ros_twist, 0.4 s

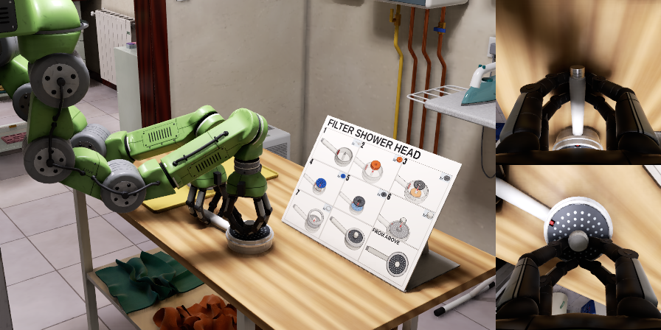R 464 -309 57, 0 0 -100, 60 -80 0, 25, tips 19 -20 146, 18 21 146, -18 8 143, -18 -8 143. L 469 -132 17, 0 0 -100, 100 5 0, 17, tips 19 15 146, 18 -18 146, -18 -18 146, -18 16 146. Base. Camera -371 -1481 806, 54 75 -38, 81 -58 0

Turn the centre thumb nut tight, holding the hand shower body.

right_twist: {linear: {x: 0.000, y: 0.000, z: 0.000}, angular: {x: 0.00, y: 0.00, z: 0.00}}
right_gripper: {position: 0.025}
right_thumb: {thumb_x: 0.000, thumb_y: -0.021, thumb_z: 0.005}
right_index: {index_x: 0.003, index_y: 0.029, index_z: 0.006}
right_middle: {middle_x: 0.000, middle_y: -0.005, middle_z: -0.001}
right_ring: {ring_x: 0.000, ring_y: 0.004, ring_z: -0.001}
left_twist: {linear: {x: 0.000, y: 0.000, z: 0.000}, angular: {x: 0.00, y: 0.00, z: 0.00}}
left_gripper: {position: 0.003}
left_thumb: {thumb_x: 0.000, thumb_y: 0.000, thumb_z: 0.000}
left_index: {index_x: 0.000, index_y: 0.000, index_z: 0.000}
left_middle: {middle_x: 0.000, middle_y: 0.000, middle_z: 0.000}
left_ring: {ring_x: 0.000, ring_y: 0.000, ring_z: 0.000}
cmd_vel: {linear: {x: 0.000, y: 0.000}, angular: {z: 0.000}}
